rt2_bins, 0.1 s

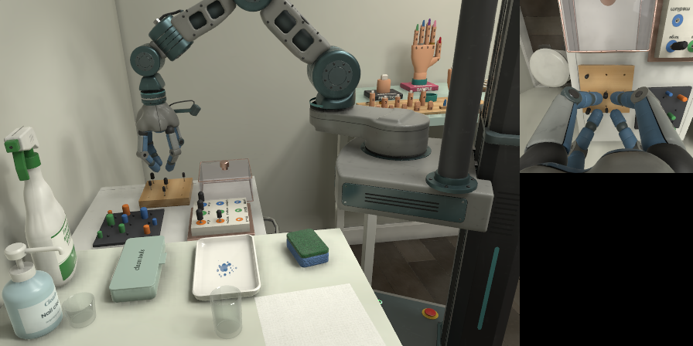R 615 146 97, 0 0 -100, 29 96 0, 26, tips 0 -22 157, 23 0 158, 0 23 158, -22 0 157. Base. Camera -20 951 485, 38 -84 -40, -92 -39 -4

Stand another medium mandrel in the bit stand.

0 128 128 119 128 128 128 215 128 128 128 128 128 128 128 128 128 128 128 128 128 128 128
